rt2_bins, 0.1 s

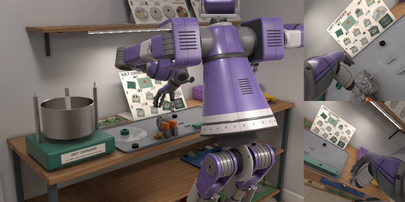R 378 -423 292, 0 0 -100, 99 15 0, 16, tips 15 31 124, 23 62 126, 7 62 125, -10 40 66. L 440 53 129, -4 11 -99, -96 -28 0, 96, tips 15 9 124, 21 -101 126, 4 -103 126, -12 -103 122. Base. Camera -1098 742 610, 90 -36 -26, -37 -93 0

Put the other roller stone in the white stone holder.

0 128 128 128 128 128 128 212 128 128 128 128 128 128 128 128 128 128 128 128 128 128 123 128 128 128 0 128 128 128 128 128 128 128 128 128 128 128 128 128 128 128
